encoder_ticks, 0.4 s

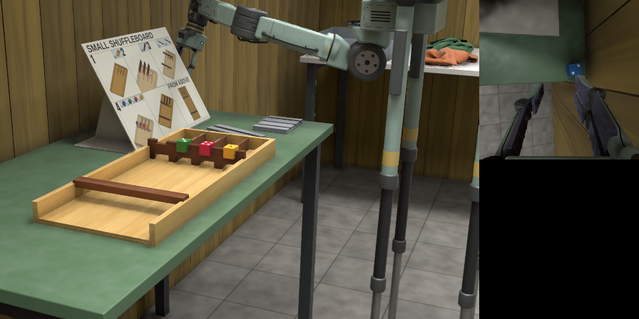R joints -18 105 95 64 96 97 -135, 893 -91 116, 22 31 -93, 98 -3 22, 47. Torso joints 609. Base. Camera -248 1984 543, 38 -87 -30, -91 -41 1
1849,3245,3125,2781,3141,3148,508,47,609,0,0,2048

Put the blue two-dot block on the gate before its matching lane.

1950,3210,3163,2556,3172,3134,501,47,609,0,0,2048
